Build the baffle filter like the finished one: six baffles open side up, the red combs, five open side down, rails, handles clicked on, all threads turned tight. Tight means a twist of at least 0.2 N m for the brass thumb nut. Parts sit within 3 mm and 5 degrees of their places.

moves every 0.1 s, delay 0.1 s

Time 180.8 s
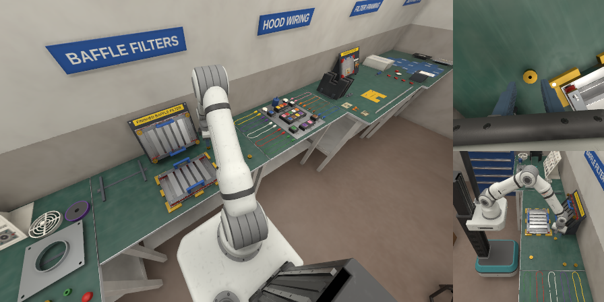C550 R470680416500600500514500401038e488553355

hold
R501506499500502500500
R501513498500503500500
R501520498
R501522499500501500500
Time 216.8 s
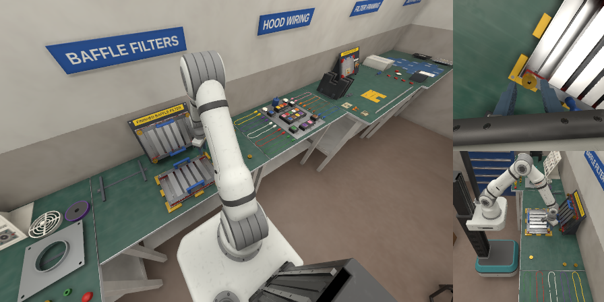C550 R465675395500600501464500407036e486542343

R542483500500483500503
R550498501500484500500
R553507500500485500500
R554512500500486499500
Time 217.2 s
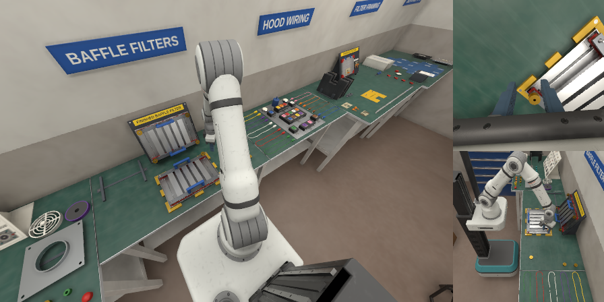C550 R483667395499600501491501400039e496535339

R554513500500486499500
R554512501500486500500
R554512500500486500500
R554512500500486499500
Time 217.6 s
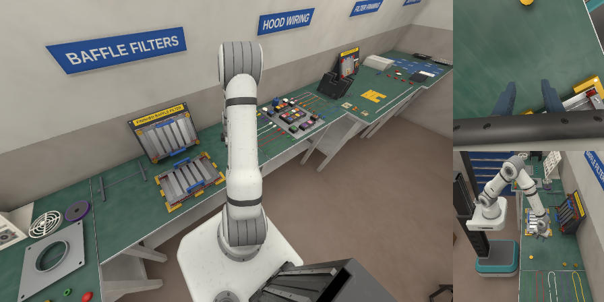C550 R506672395499600500512501401039e507536342

R553512501500486499500
R552512501500486499500
R550511500500487500500
R539509500500490500500
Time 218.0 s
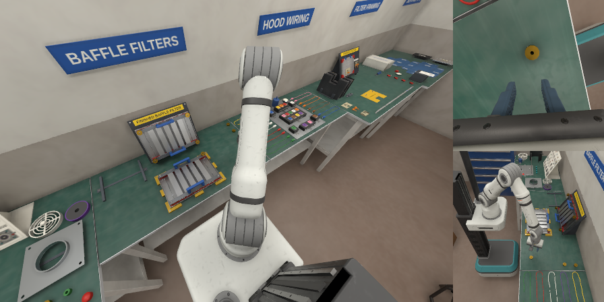C550 R529677395500600500532500405039e520540346

R527506500500493499500
R513502500
hold
R500500500
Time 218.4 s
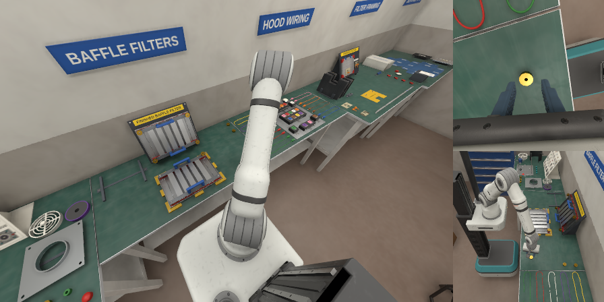C550 R539679395500600500540500408039e527542347

hold
hold
R499501500500503500500
R498503501500506500500
R497506502500511500500
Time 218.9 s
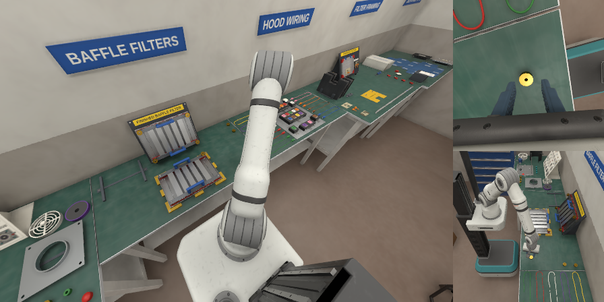C550 R539680395501600500538500408039e527542347

R497510502500515501500
R498517501500513501500
R499522501500508500500
R499521500
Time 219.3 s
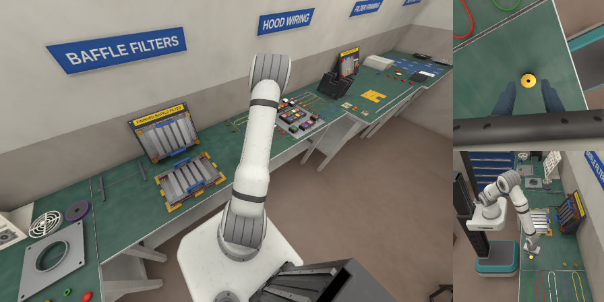C550 R537684396500600500521500402039e528545350

R499515500
R500508500
hold
hold
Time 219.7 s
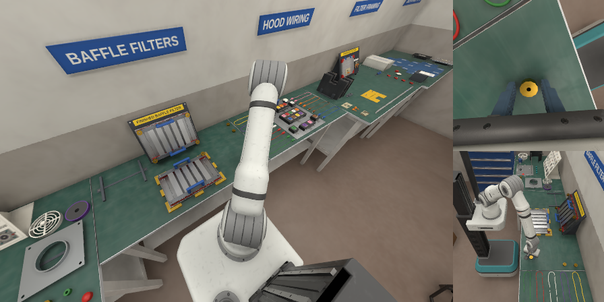C550 R537691396500600500519500402039e528550354

R500499499500501500481
hold
hold
hold
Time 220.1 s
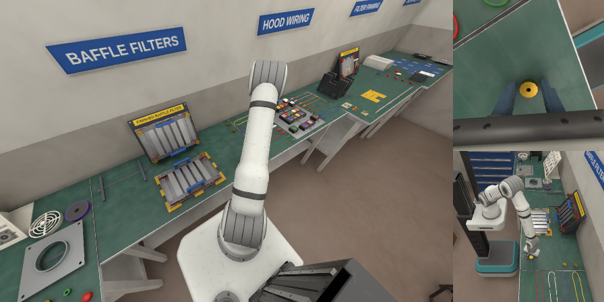C550 R537691396500600500518500402039e528550354

hold
hold
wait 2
R500492500500496500500
R499485499501492500500
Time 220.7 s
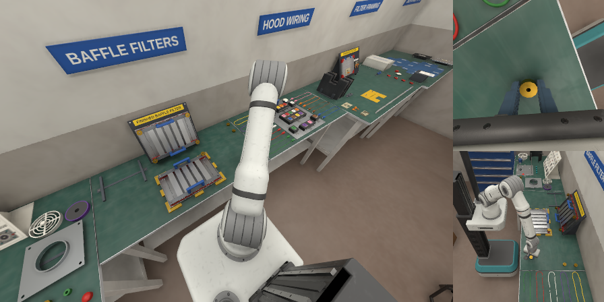C550 R537691396500600500518500402026e528550354

R492480494501487500500
R484479487500483500500
R475483479500481500500
R470489474500480500500
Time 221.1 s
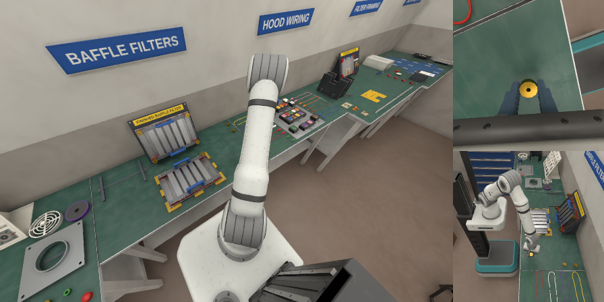C550 R534684393500600501535501406026e525544349

R468492473500480500500
R467492473499480500500
R467492473500480500500
R467492472500480501500
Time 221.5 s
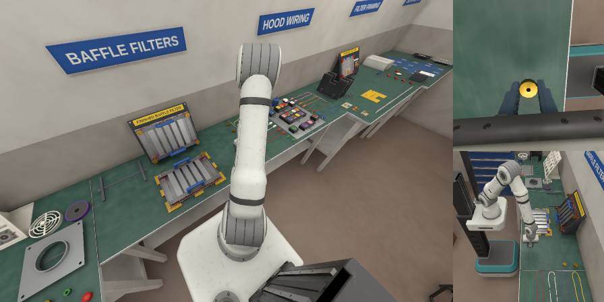C550 R521680382500600501561500420026e517537343

R468492472500481501500
R468492473500481500500
R467493473500480500500
R467493473499480500500
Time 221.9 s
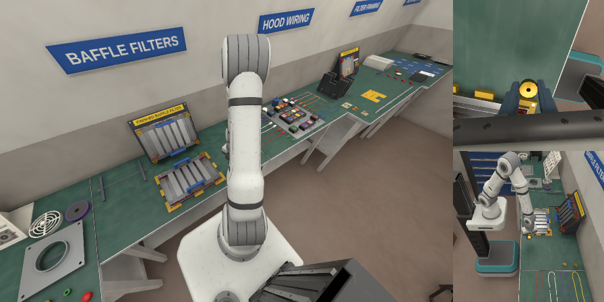C550 R507676371500600501581500441026e508531336

R468492473499480500500
R470492475500481501500
R476494480500485501500
R484496486500490500500
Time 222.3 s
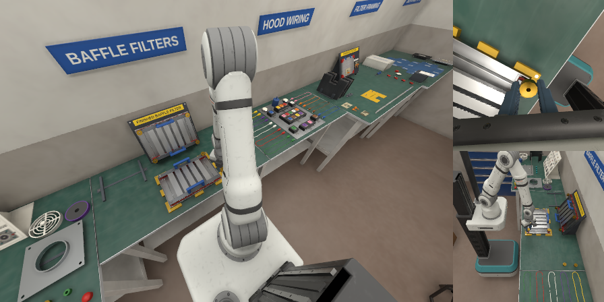C550 R493673359500600501594500467026e500527328

R492498493
R497499498
hold
hold
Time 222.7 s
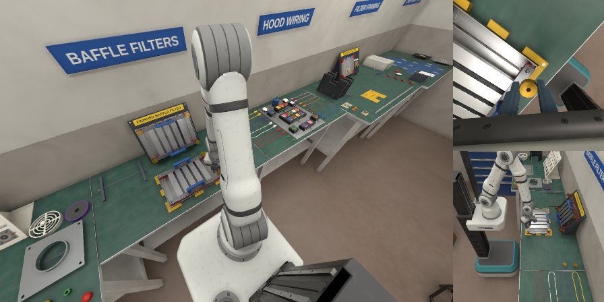C550 R488672356500600501597500475026e497526325

R500506503
R501513505
R501517505
R500515503
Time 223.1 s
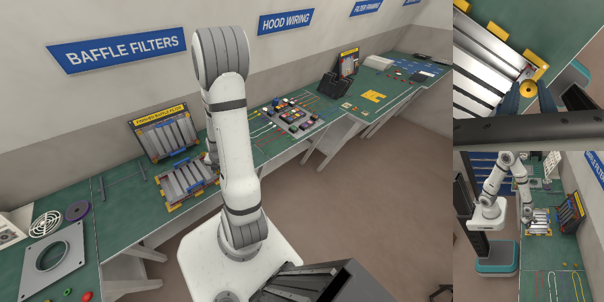C550 R488675357500600501597500475026e497528329

R500509501
hold
hold
hold
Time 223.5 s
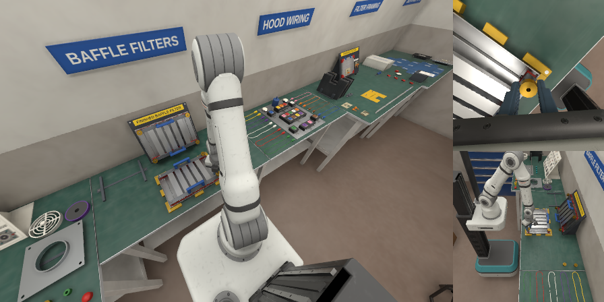C550 R488679357500600501597500475026e496531333

R500501500
R500503500
R500505500
R500506500
R500506500
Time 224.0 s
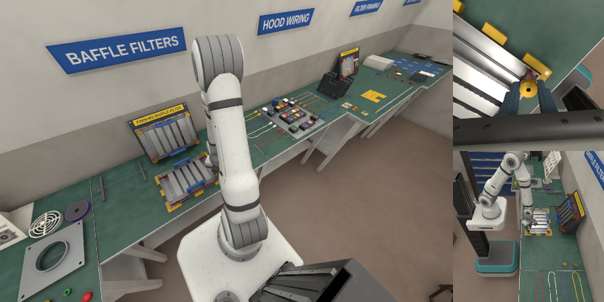C550 R488680358500600501597500475026e495532334

R500504500
R500499500
hold
hold
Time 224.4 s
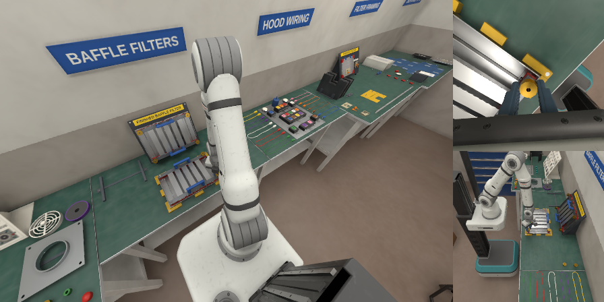C550 R488681358500600501597500475026e495533335

hold
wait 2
R500500500500523500500
R500500500500546500500
R500500500500556500500
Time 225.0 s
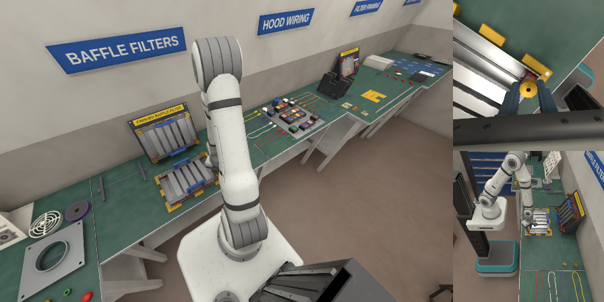C550 R488681358500600501593500464026e495533335

R500500500500557500500
R499500500500557500500
R499500500500557500500
R500500500500558500500
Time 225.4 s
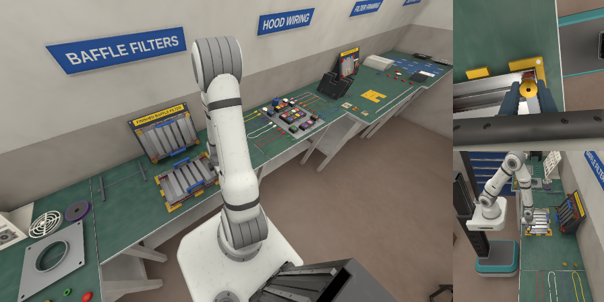C550 R488682358500600501537500407026e495533335

R500500500500558500500
R500500500500557500500
R500500500500557500500
R500500500500558500500
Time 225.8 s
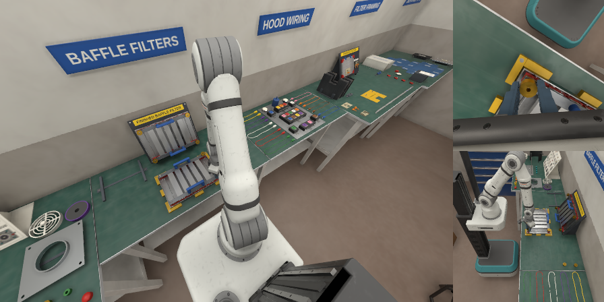C550 R488682358500600500456500410026e495533335

R500500500500558500500
R500500500500557500500
R500500500500557500500
R500500500500558500500
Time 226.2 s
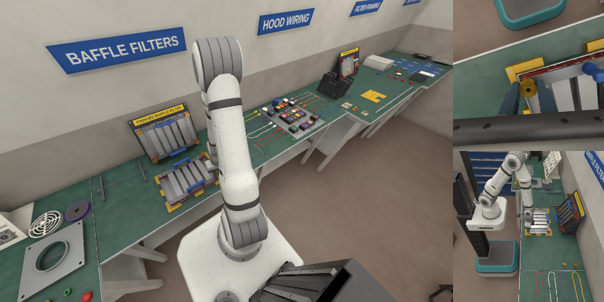C550 R488682358500600500404500473026e495533336

R500500500500558500500
R500500500500557500500
R500500500500557500500
R500500500500557500500
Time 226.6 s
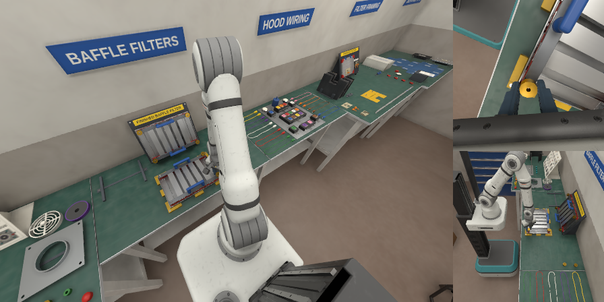C550 R488682358500600501415499553026e495533336

R500500500500558500500
R500500500500558500500
R500500500500557500500
R500500500499557500500
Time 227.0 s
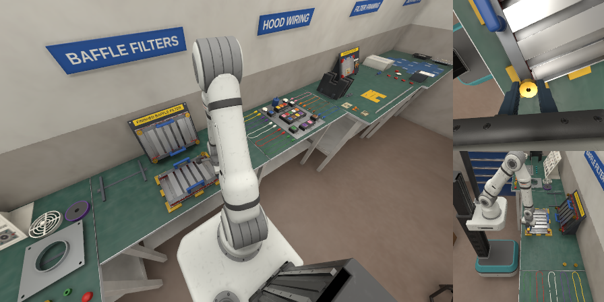C550 R489682358500600501483499599026e495533336

R500499500499557500500
R500499500500557500500
R500499500500553500500
R500499500500534500500
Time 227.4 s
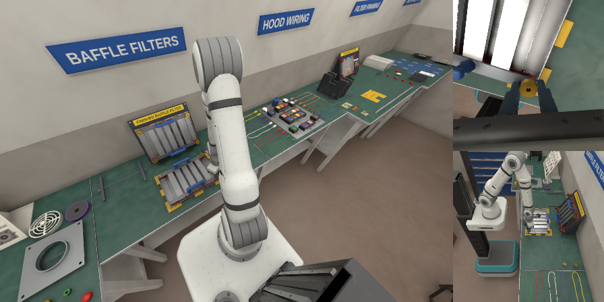C550 R489682358500600501561500579026e495533336

R500499500500513500500
hold
hold
R500500500500477500510
